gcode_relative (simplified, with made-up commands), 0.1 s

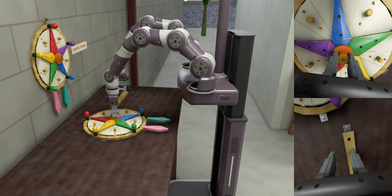R 508 -240 93, 0 0 -100, 99 -14 0, 39. L 505 50 62, 0 0 -100, -19 98 0, 27. Base. Camera 254 1251 642, 5 -93 -37, -100 -5 -2

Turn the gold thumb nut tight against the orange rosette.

T2 G91 G1 X0.0 Y0.0 Z0.0 A0.1 B-0.1 C-10.9 S17.1
